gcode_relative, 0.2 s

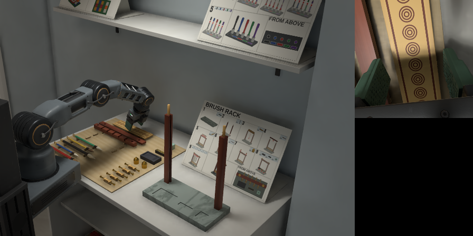R 701 -34 49, 11 39 -91, 96 -28 0, 70. Base. Camera -915 -1003 986, 82 37 -43, 42 -91 2

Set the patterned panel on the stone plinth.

G91 G1 X0.1 Y0.1 Z-3.0
